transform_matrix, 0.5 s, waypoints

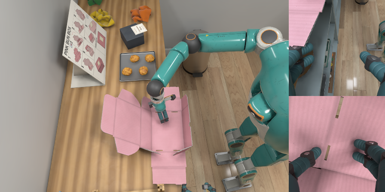R 542 -124 19, -12 -2 -99, -17 99 0, 55, tips 0 -36 145, 12 37 147, -12 35 145. L 455 238 -14, 4 -72 -69, -99 6 -12, 80, tips 0 49 146, 12 -48 146, -12 -48 146. Base. Camera 653 468 1115, -3 -54 -84, -99 15 -5
right matrix: -0.979 -0.168 -0.116 0.542 -0.167 0.986 -0.020 -0.124 0.118 0.000 -0.993 0.019; gripper: 0.055; thumb: 0.000 -0.036 0.145; index: 0.012 0.037 0.147; middle: -0.012 0.035 0.145
left matrix: -0.132 -0.991 0.038 0.455 -0.687 0.064 -0.723 0.238 0.714 -0.121 -0.689 -0.014; gripper: 0.080; thumb: 0.000 0.049 0.146; index: 0.012 -0.048 0.146; middle: -0.012 -0.048 0.146
base: 0.000 0.000 0.000

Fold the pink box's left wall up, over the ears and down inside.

right matrix: -0.976 -0.171 -0.137 0.539 -0.168 0.985 -0.032 -0.124 0.141 -0.008 -0.990 0.004; gripper: 0.079; thumb: 0.000 -0.046 0.147; index: 0.012 0.038 0.147; middle: -0.012 0.063 0.147
left matrix: -0.395 -0.918 0.036 0.471 -0.701 0.276 -0.657 0.225 0.594 -0.285 -0.753 0.041; index: 0.012 -0.049 0.147; middle: -0.012 -0.047 0.147
